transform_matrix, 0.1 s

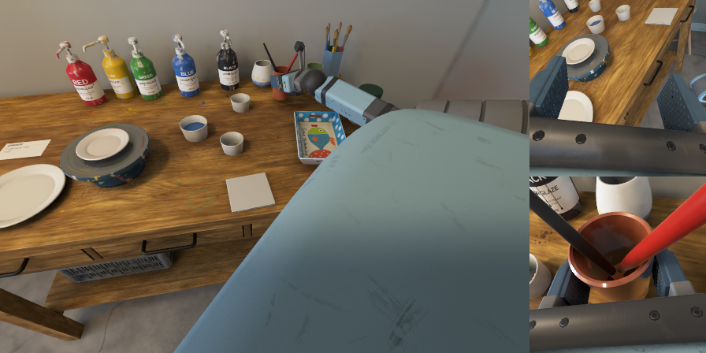R 535 -808 82, 87 -38 -31, -40 -92 0, 61. L 613 89 263, -18 -96 -21, -87 26 -43, 94. Camera 112 -67 496, 38 -56 -74, -83 -56 0
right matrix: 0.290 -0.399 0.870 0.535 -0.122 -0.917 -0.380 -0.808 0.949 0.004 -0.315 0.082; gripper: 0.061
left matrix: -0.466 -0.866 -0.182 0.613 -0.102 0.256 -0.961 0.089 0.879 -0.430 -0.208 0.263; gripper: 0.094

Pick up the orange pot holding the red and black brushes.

right matrix: 0.287 -0.398 0.871 0.517 -0.120 -0.917 -0.380 -0.800 0.950 0.004 -0.311 0.108; gripper: 0.056
left matrix: -0.467 -0.866 -0.181 0.612 -0.101 0.256 -0.961 0.089 0.878 -0.430 -0.207 0.264
